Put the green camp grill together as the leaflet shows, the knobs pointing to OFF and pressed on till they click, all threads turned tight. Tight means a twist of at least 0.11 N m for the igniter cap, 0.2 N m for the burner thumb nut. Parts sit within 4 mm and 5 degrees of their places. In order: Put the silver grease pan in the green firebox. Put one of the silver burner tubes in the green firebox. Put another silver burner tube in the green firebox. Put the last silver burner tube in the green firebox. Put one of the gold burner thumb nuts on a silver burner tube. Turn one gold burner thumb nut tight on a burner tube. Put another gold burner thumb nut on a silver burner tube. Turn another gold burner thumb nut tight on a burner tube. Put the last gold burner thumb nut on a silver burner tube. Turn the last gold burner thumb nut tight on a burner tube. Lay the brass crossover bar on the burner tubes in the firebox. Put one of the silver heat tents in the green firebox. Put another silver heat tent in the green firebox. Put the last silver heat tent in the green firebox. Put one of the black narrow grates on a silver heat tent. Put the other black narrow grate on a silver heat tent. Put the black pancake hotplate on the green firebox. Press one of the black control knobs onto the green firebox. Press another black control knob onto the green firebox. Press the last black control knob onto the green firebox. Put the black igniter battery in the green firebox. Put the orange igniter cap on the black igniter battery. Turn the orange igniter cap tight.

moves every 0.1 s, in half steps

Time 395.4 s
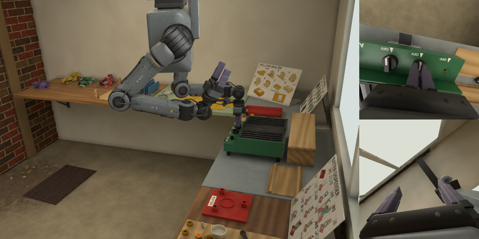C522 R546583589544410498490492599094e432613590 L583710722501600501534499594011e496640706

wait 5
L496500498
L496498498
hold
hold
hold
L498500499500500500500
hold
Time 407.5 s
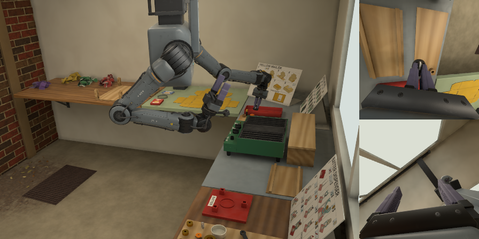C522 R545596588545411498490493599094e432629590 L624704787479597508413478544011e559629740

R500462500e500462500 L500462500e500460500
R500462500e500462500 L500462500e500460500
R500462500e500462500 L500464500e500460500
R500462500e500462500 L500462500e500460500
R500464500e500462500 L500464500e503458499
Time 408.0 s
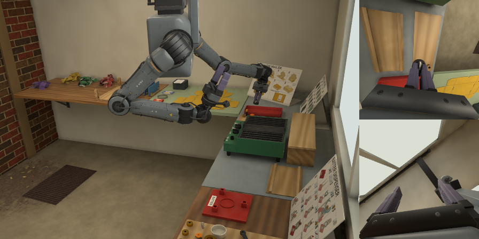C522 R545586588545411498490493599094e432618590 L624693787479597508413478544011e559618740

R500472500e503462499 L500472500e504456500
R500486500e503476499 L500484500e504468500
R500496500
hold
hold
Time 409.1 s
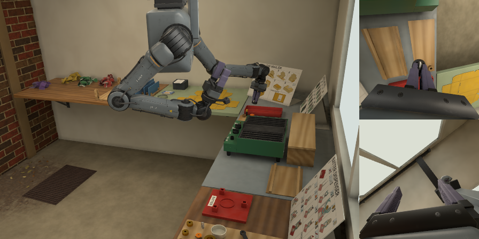C522 R545583588545411498490493599094e432613590 L619692779484598509425482564011e547624735

L440510422488570497500
L440510418488572497500
L439510419489570495500
L440510418489572495500
L440510418488572497500
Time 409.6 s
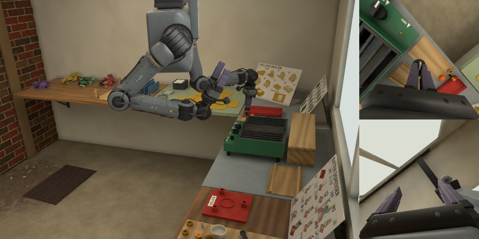C522 R545583588545411498490493599094e432613590 L602694757495600507483492598011e522638718

L443512419488570497500
L448522428488564497500
L456534439491554496500
L474540465495530497500
L490538489
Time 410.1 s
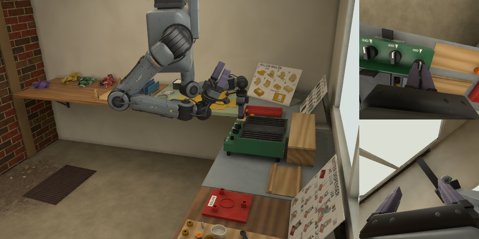C522 R545583588545411498490493599094e432613590 L589702739500600500534500594011e508641704

L500524500
L500512500500500500500
L501506498
hold
hold
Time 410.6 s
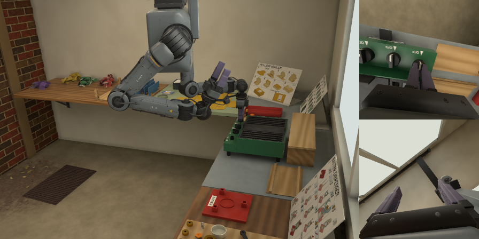C522 R545583588545411498490493599094e432613590 L589705739500600500535500594011e508641706

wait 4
L500502500
L499506502
L499510502
L499510502
L500510500
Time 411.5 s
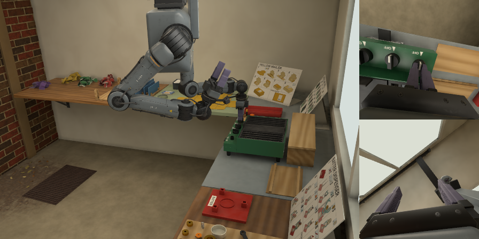C522 R545583588545411498490493599094e432613590 L589707739500600500535500594011e508641707

L500512500
L500512500
L500510500
L500506500
L500500500
hold
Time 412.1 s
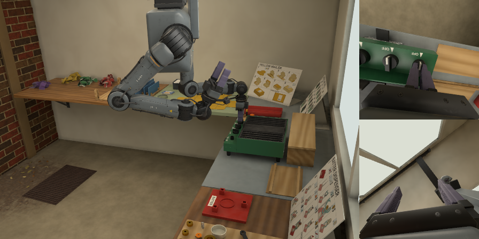C522 R545583588545411498490493599094e432613590 L589709739500600500535500594011e507641708

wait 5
L498506499
L495510497
L493514497
L491518496
L489522495
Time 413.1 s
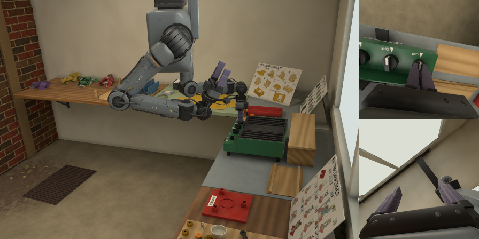C522 R545583589545411498490493599094e432613590 L589709739501600500535499594011e507641708

L487526494
L486530493
L486532493
L484536492499498502500
L497502496500500500500
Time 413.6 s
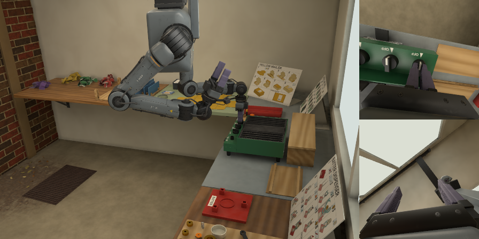C522 R546583589545410498490492599094e432613590 L589709739501600501534499594011e506641708

hold
hold
hold
hold
hold
L498500499499498502500
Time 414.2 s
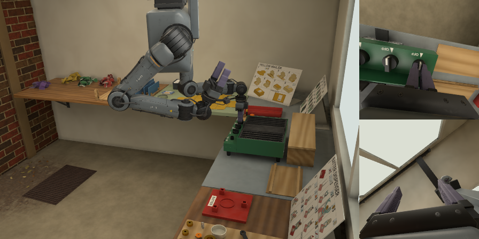C522 R545583588545411498490493599094e432613590 L589709739501600501535499594011e506641709

hold
L498498499
hold
hold
L500500500500500500500
hold
hold
hold
L500500500500500500517
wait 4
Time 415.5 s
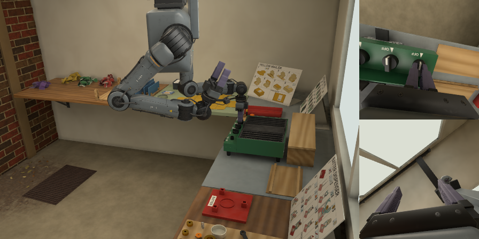C522 R545583588545411498490493599094e432613590 L589709739501600501534499594019e507641709

hold
hold
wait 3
L499478502
L501456507499500502504
L510454534499494502500
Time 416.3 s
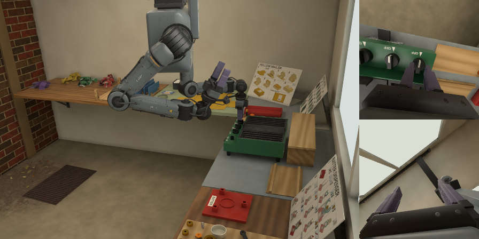C522 R545583588545411498490493599094e432613590 L589705740500600500534500594028e508641706

L518460564500486500500
L519470585500484500500
L520480592500482500500
L524482594502482501500
L524482594502482501500
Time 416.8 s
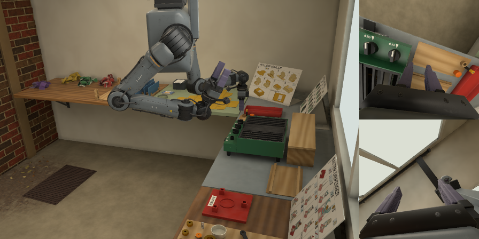C522 R545583588545411498490493599094e432613590 L595697762500600500519500598032e521639713

L524484594500482500500
L523484595500480500500
L523484595500482500500
L522484593500482500500
L522482593500482500500
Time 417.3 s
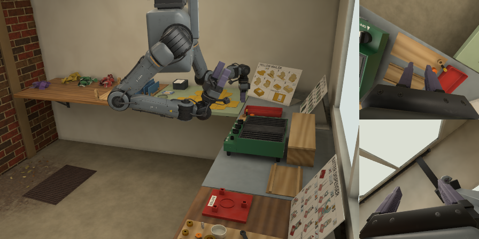C522 R545583588545411498490493599094e432613590 L601693789500600499502501600032e534632731

L524482594502482501500
L523484591502482501500
L522486584501484498500
L517488566501488498500
L510492545500490500500
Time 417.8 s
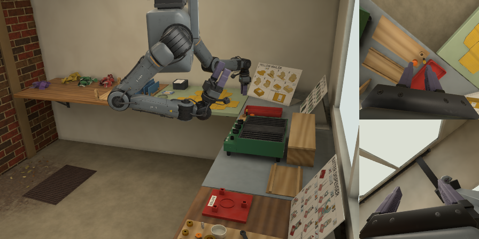C522 R545583588545411498490493599094e432613590 L607688812500600500486500599032e544616750

L506498520
L502498505
L500500500
hold
hold
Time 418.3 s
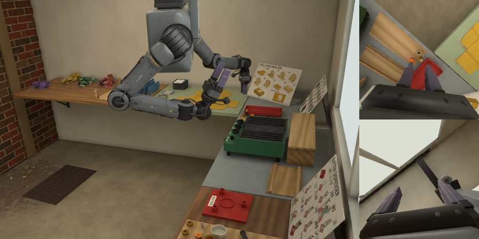C522 R545583588545411498490493599094e432613590 L607688815500600499484501599032e546613753

B501500500
B506498504
B517493512
B530489521
B541486528
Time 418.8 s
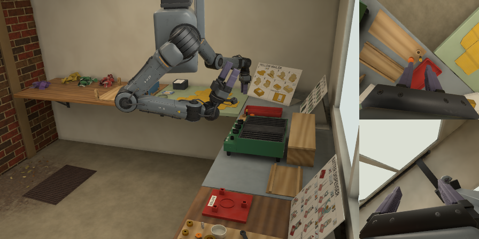C522 R557583587545411500486493599094e441613585 L608688816500600499479501598032e549613751

B549483534
B555481538
B558480539
B558480539
B555481538
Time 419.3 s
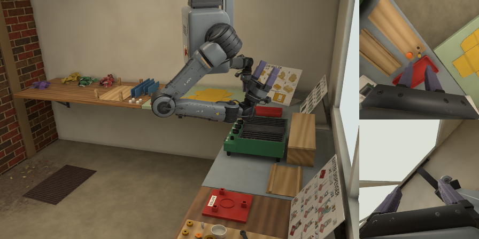C522 R595583585544411506472493596094e480613566 L613688819500600499465501594032e563613747

B549483534
B541486528
B531489522
B519493514
B507497505
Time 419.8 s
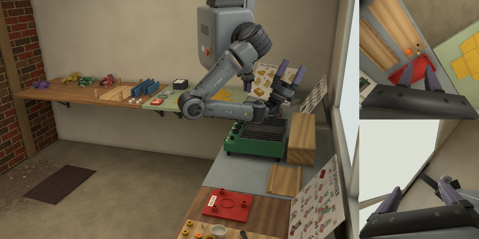C522 R617583586543410510463493593094e508613557 L615688821500600499457501590032e572613745

hold
hold
hold
hold
hold
R500504500 L500504500
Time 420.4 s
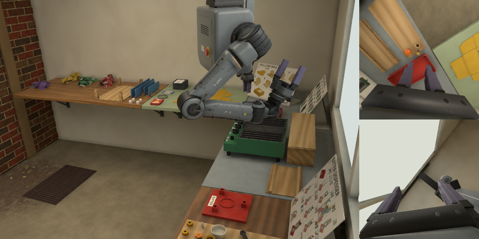C522 R616583586544411510463493593094e508613557 L614688821500600499457500590032e572613745

R500514500e500514500 L500514500e500514500
R500528500e500530500 L500528500e500532500
R500540500e500542500 L499542497e500540500
R500550500e503542499 L500550500e501538503
R500550500e503542499 L499548502e501536503
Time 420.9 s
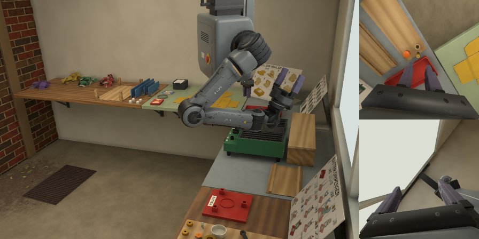C522 R617593586544411510463493593094e508621556 L614699821500600499457501590032e572621745

R500542500e500540500 L500542500e502538501
R500536500e500538500 L500538500e500540500
R500536500e500538500 L500536500e500540500
R500538500e500538500 L500538500e500540500
R500540500e500540500 L500540500e500538500
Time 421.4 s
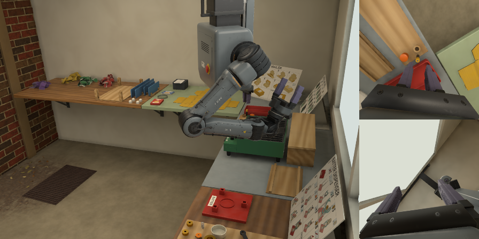C522 R617604586544411510463493593094e508632556 L614710821500600499457501590032e572631745

R500538500e500540500 L500538500e500540500
R500534500e499540502 L502532501e501542498
R500522500e497534501 L500522500e500540496
R500510500e497516501 L500510500e499522497
hold
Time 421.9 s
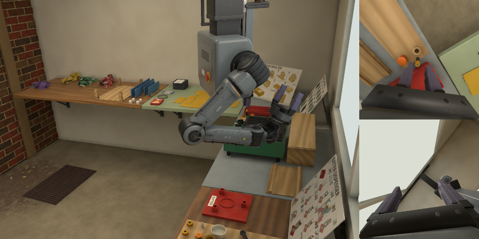C522 R617610586544411510463493593094e508641557 L614716821500600499457501590032e572641744

R500500500
hold
hold
L502504496
L502508492500502500500
L502508492
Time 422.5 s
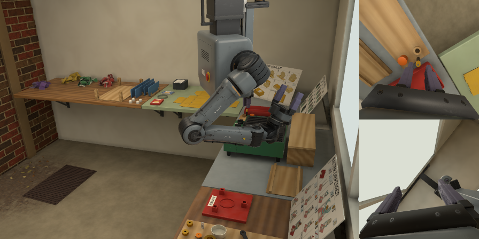C522 R617610586544411510463493593094e508641557 L614716820500600499458501591032e572642744

L502504496
L501502498503500499500
hold
hold
hold
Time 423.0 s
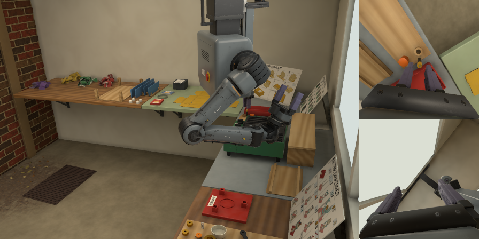C522 R617610586544411510463493593094e508641557 L615717820500600500458500591032e572643743

hold
L500500500
hold
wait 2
L500514500
L501526503
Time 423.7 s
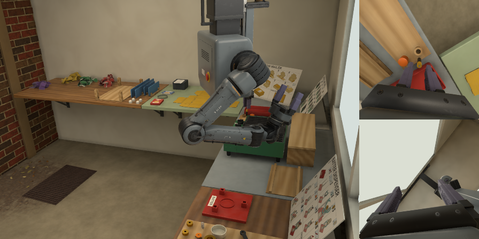C522 R617610586544411510463493593094e508641557 L615718820500600500458500591032e572642743

L501528503497500501500
L501522503
L502512501
hold
L500502500
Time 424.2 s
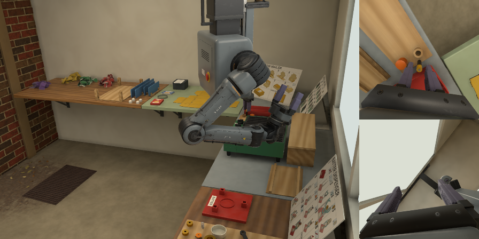C522 R617610586544411510463493593094e508641557 L615723820500600499458501591032e574639746

hold
hold
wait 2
L500500500500500500476
hold
hold
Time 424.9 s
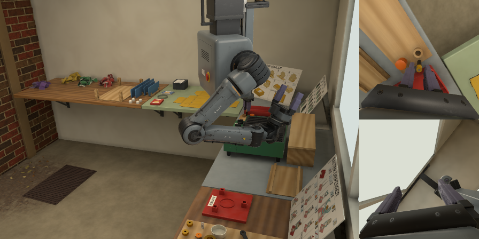C522 R617610586544411510463493593094e508641557 L615723820500600499458501591026e574638746

hold
hold
hold
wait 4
Le505510489
L500492500
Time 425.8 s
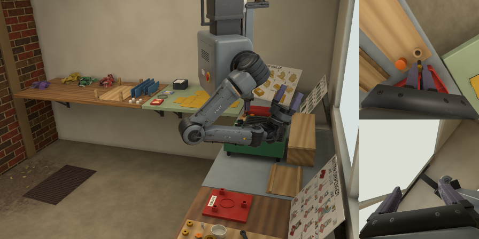C522 R617611586544411510463493593094e508641557 L615723820500600499458501591012e574639745

L501474498
L499454502
L500436500
L499424497500500500500
L500420500
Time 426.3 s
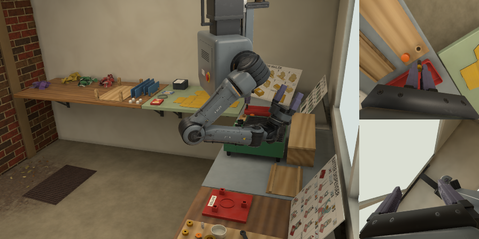C522 R617610586544411510463493593094e508641557 L615707820500600500458500591012e573644741

L500422500
L500424500
L500432500
L500448500
L500468500
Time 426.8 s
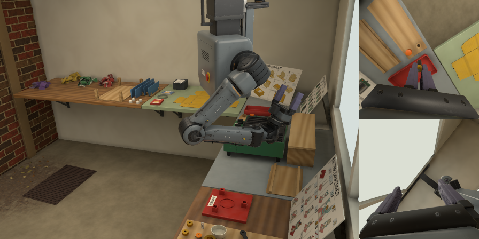C522 R617611586544411510463493593094e508641557 L615689820500600500458500591012e574644740

L500488500
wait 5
L499500502
hold
hold
hold
B498500499
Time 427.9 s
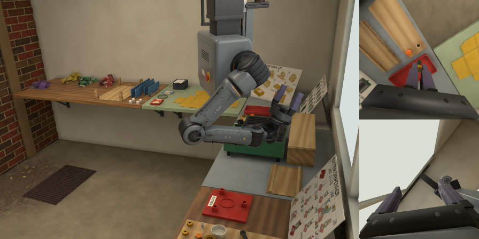C522 R617610586544411510463493593094e508641557 L615688820500600500458500591012e575644741

B495498497
B489496493
B483494488
B477492484
B471490481
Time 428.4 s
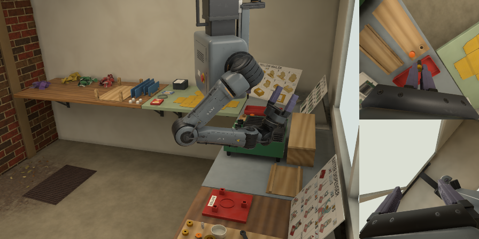C522 R609610580544411508467493594094e498641554 L615688814500600500461500592012e572644736

B466488477
B461486473
B456485470
B451484467
B447482464
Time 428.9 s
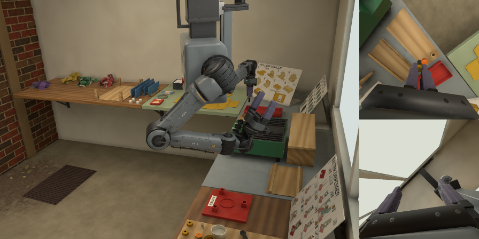C522 R582610563545411504477493597094e470641549 L614688794500600500471500596012e562644721

B444481462
B441480460
B438480459
B436479457
B434478455
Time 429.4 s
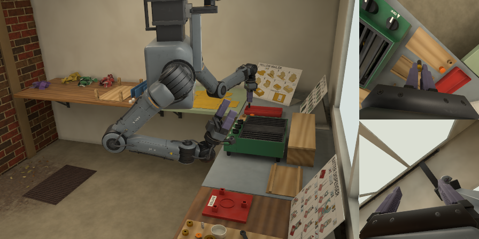C522 R545610544545411498491493599094e427641546 L609688769499600500485500599012e546644702

B433478455
B432478455
B432478454
B433478454
B434479456
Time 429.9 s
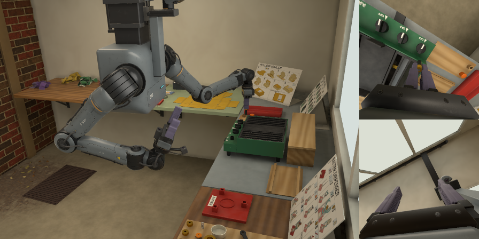C522 R490610527543411489510493599094e380641551 L596688736499600500505500600012e524644684

B436479457
B438480458
B441481460
B444481462
B448482465
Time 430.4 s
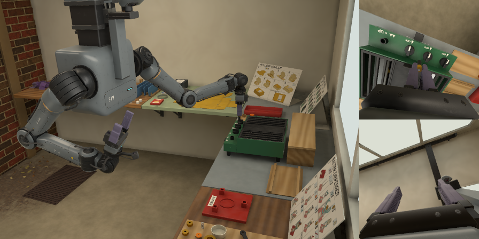C522 R443611522541411482526493596094e338641563 L581688711499600500520500598012e502644671

B452484468
B457485470
B462487473
B467488477
B472490481
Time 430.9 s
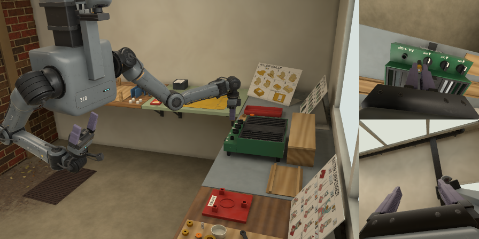C522 R411611523539411478536493593094e311641575 L569688695499600500531500595012e485644664

B477492485
B483494489
B490496493
B496498497
hold
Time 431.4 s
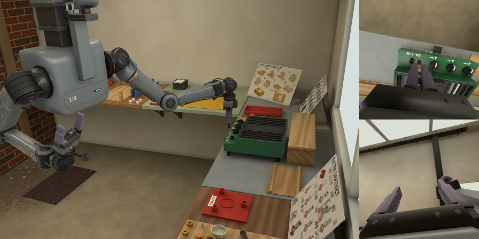C522 R400611524538411476540493591094e302641580 L564688690499600500535500594012e479644662

hold
hold
hold
L506516483
L513532469
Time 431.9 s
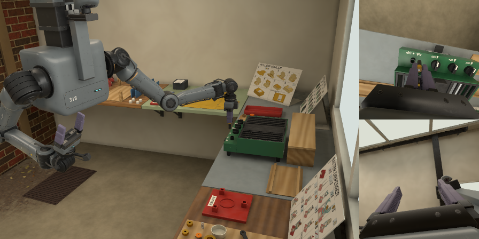C522 R400611524538411476540493591094e302641580 L565691688499600500535500594012e480644662

L513536464
L512530470
L507520481
L503508490
L502504496
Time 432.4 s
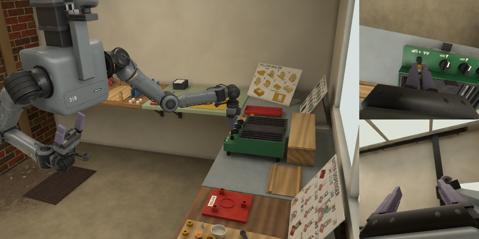C522 R400610524538411476540493591094e302641580 L567697682499600500535500594012e480644660

hold
hold
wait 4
L500502500
L500506500
L500510500498500499500
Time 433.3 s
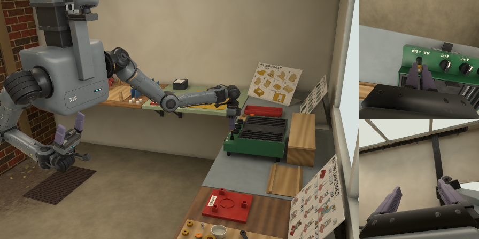C522 R400610524538411476540493591094e302641580 L567698682500600500535500594012e480644660

L500510500
L500510500
L500510500
L500510500
L500510500
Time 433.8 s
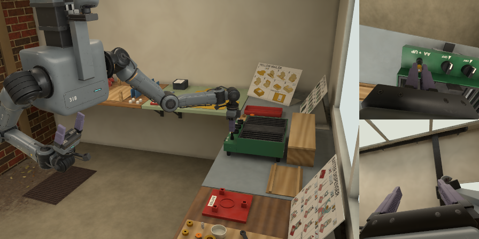C522 R400610524538411476540493591094e302641580 L567701682500600499535501594012e480644660

L500510500
L500510500
L500510500
L500510500
L500510500
